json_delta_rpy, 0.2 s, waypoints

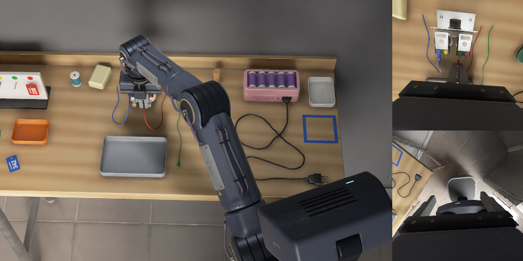R 375 45 289, 0 0 -100, 0 -100 0, 110. L 194 769 69, 0 0 -100, 70 -71 0, 4. Camera -409 -128 1567, 36 41 -84, 73 -68 -2

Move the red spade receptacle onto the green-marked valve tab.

{"right": {"position": {"x": -0.1, "y": -0.3, "z": 0.0}, "rotation": {"roll": 0.1, "pitch": -0.1, "yaw": 0.0}}, "left": {"position": {"x": 0.5, "y": -0.3, "z": -0.2}, "grip": 0.00}}
